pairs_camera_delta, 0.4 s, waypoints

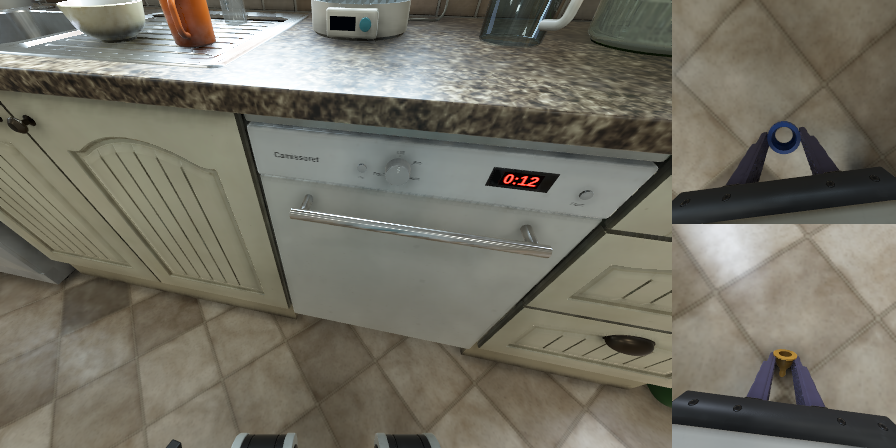R 445 750 633, 30 70 64, -20 71 -68, 28. L -356 671 632, 0 70 71, 100 0 0, 56. Base. Head 0 46. Camera 993, 0 -70 -72

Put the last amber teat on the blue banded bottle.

R: position x=+0 y=-1 z=-1 rotation rx=-0.5 ry=-0.3 rz=-0.4 grip=-9 | L: position x=+0 y=+0 z=+0 rotation rx=+0.5 ry=-0.1 rz=+0.0 grip=-16 | base forward=-1 left=+0 turn_left=+0.0
